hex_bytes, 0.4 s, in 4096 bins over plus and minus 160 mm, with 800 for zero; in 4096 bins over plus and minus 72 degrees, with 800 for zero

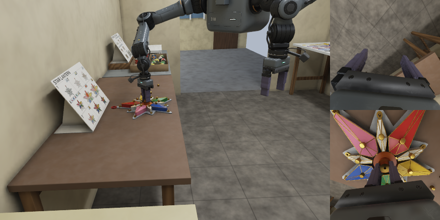R -129 494 1339, 0 100 0, -64 0 77, 25. L 401 301 873, 0 100 0, -81 0 -59, 94. Base. Camera 545, -1 39 92, 100 4 0

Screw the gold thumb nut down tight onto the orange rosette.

8068038047F37FFD3AFF8800800800800800800000800800800
